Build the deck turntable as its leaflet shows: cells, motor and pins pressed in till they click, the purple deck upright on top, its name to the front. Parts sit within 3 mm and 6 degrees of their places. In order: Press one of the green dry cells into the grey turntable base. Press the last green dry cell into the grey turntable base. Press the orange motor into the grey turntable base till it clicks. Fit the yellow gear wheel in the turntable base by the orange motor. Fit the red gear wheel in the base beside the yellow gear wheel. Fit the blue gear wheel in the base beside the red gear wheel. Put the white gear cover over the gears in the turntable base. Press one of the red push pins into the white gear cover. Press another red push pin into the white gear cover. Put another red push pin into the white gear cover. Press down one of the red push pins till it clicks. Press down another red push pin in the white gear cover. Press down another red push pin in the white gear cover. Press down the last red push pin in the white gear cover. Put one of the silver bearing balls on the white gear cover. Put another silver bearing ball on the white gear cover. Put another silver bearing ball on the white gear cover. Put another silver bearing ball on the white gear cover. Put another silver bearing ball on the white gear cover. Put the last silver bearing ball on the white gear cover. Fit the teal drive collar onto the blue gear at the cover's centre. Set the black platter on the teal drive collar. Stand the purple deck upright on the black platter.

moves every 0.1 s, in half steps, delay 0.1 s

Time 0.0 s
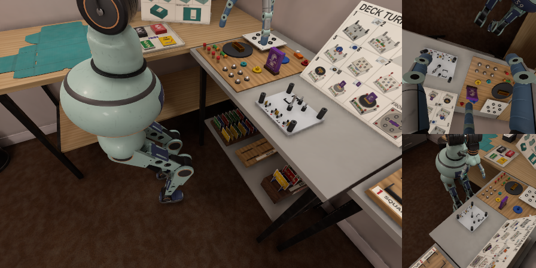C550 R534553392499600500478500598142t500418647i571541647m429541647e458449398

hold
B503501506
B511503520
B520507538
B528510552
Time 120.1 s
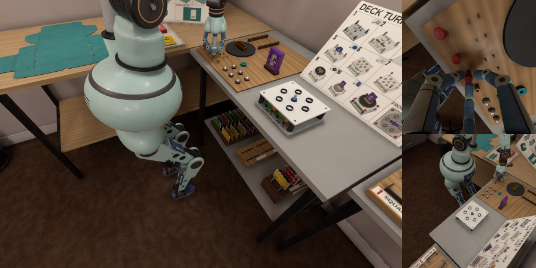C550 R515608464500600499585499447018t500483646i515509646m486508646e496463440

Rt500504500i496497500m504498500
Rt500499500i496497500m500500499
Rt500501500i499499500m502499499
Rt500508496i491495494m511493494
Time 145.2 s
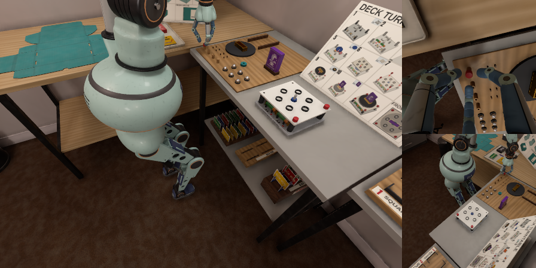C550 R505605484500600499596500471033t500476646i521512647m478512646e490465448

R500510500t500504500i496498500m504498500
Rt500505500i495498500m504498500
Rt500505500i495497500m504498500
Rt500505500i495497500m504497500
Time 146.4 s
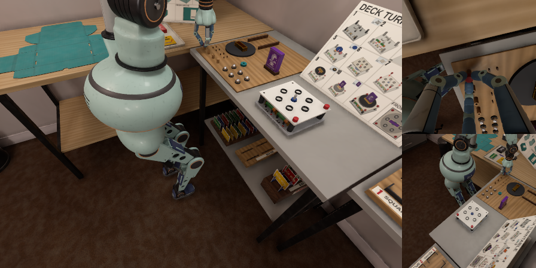C550 R505608484500600500596500471011t500487647i512506647m488507646e491466450

R505460497
R524452485500498500500
R548454472
R571464459500498500500
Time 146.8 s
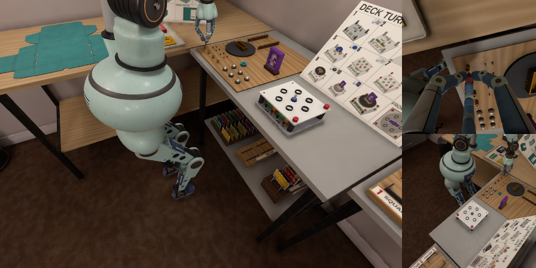C550 R508601482500600500596500471010t500488646i511507647m488507646e489462444

R584474448500496500500t500514492i482489488m517490489
R586482440
R583488435498498500500t500516491i480487486m519488487
R581490427499496498500t500517490i478486484m521487485
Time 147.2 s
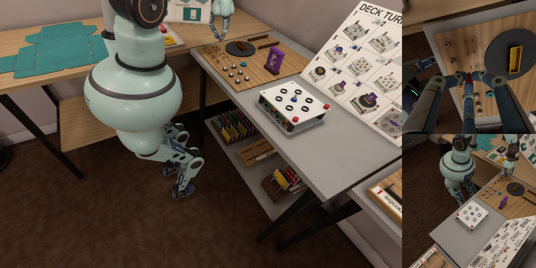C550 R524594471500600500596501473010t500488646i511507646m488507646e492459435

R574492423499496498500t500518489i477486483m522487484
R569494417499496498500
R564498412498496500500
R556498408498496500500
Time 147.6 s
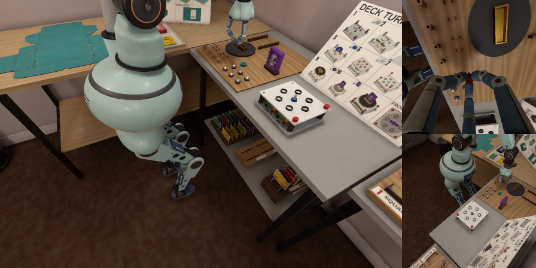C550 R541592455500600500597500476009t500488646i511506646m488507646e497459428

R551498403
R541500403499496498500
R532502397
R525504395498496500500
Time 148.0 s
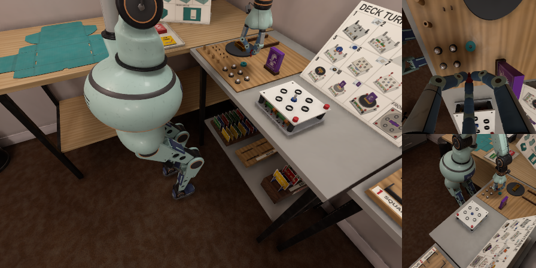C550 R552592434500600501598500478009t500488646i511507646m488507646e501460420

R519504393
R511504394498496500500
R505506392
R499508391496498499500
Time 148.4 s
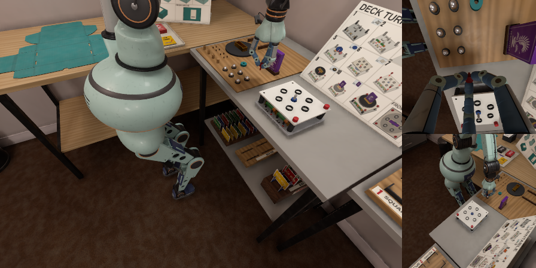C550 R556593411500600501598500481009t500488646i511507646m488507646e504460412

R494508396496498499500
R492510420498496500500
R492510445
R497508470t500515491i480487486m519488487
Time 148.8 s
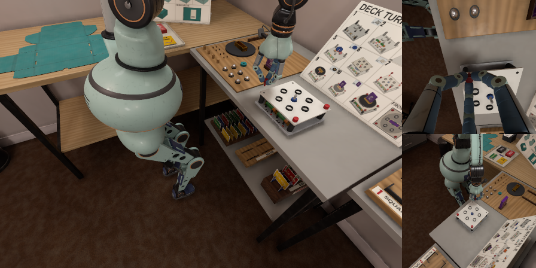C550 R555594389500600501599500483009t500488646i511507646m488507646e506461404

Rt500512494i484489490m516490490
R500500500
Ri483490490
Rt500514493
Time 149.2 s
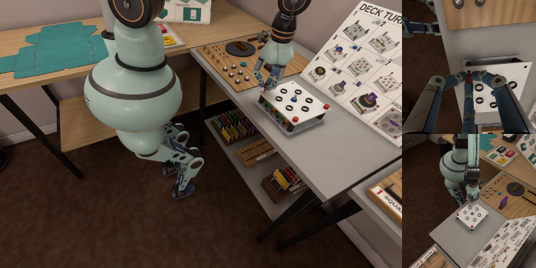C550 R554595385500600500599500484010t500488646i511506646m488506646e506461402

hold
hold
R500504500
R500506500
R500508500
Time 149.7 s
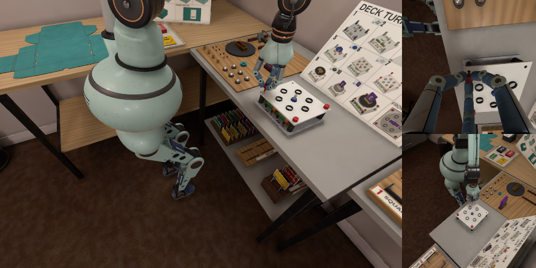C550 R554595385500600500599500484010t500488646i511506647m488506646e507461402

R500508500
R500508500
R500508500
R500510500
